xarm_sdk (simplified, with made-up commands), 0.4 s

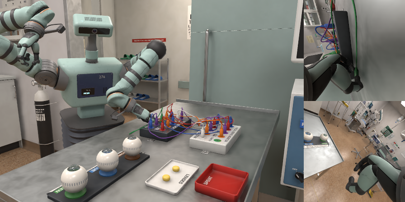R 479 -302 1141, 0 0 -100, 76 -65 0, 10, tips 14 23 90, 15 56 92, 5 36 62. L 443 164 867, -29 69 -67, -92 -39 0, 9, tips 15 -23 91, 15 -54 92, 5 -37 62. Base. Camera 1361 -317 1194, -86 46 -21, 47 88 0
right.set_servo_cartesian([478.5, -302.3, 1141.1, -179.8, 0.0, 49.8])
right.set_gripper_position(109)
right.move_thumb(14.3, 23.3, 90.5)
right.move_index(14.5, 55.8, 91.5)
right.move_middle(5.4, 36.5, 62.1)
left.set_servo_cartesian([442.8, 163.9, 866.9, -180.0, 48.1, -67.3])
left.set_gripper_position(98)
left.move_thumb(14.6, -23.2, 90.6)
left.move_index(14.6, -53.6, 91.5)
left.move_middle(5.4, -36.5, 62.3)
base.move(0.0, 0.0, 0.0)

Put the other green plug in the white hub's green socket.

right.set_servo_cartesian([480.2, -301.2, 1140.7, -179.8, 0.2, 49.8])
right.set_gripper_position(112)
right.move_thumb(14.0, 22.8, 90.5)
right.move_index(14.5, 55.9, 91.5)
right.move_middle(5.4, 36.5, 62.2)
left.set_servo_cartesian([444.9, 165.4, 860.8, -180.6, 48.0, -67.6])
left.set_gripper_position(65)
left.move_thumb(14.9, -26.4, 90.3)
left.move_index(14.8, -51.1, 91.2)
left.move_middle(4.7, -36.6, 61.9)
base.move(0.2, 0.1, 0.0)
